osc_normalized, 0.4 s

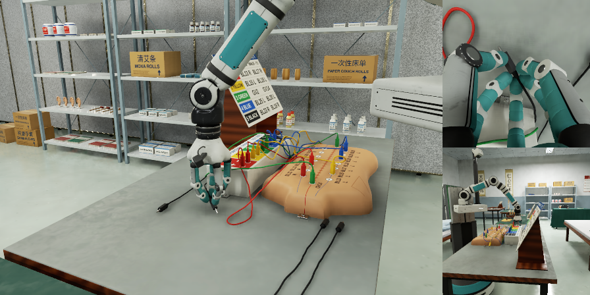R 340 523 39, -2 0 -100, 99 11 -2, 19, tips 0 -31 147, 13 -4 148, 8 9 147, -6 8 148, -13 -4 148. Base. Camera -458 756 395, 91 -30 -27, -32 -95 -1

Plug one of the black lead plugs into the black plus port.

[0.034, 0.036, 0.154, 0.004, -0.012, 0.000, 0.83, 0.000, 0.038, 0.000, 0.026, -0.007, -0.004, 0.000, 0.000, 0.000, 0.000, 0.000, 0.000, -0.015, -0.002, -0.001, 0.000, 0.000, 0.000]
